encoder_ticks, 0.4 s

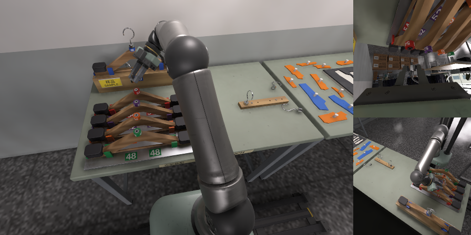R joints -15 42 -14 68 53 103 55, 564 227 210, -46 66 -59, -83 -56 2, 24. Torso joints 422. Base. Camera 7 138 627, 61 -10 -79, -16 -99 0
1875,2529,1888,2827,2656,3215,2676,24,422,0,0,2048

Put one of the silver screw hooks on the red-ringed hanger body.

1828,2542,1855,2813,2578,3184,2730,0,422,0,0,2048
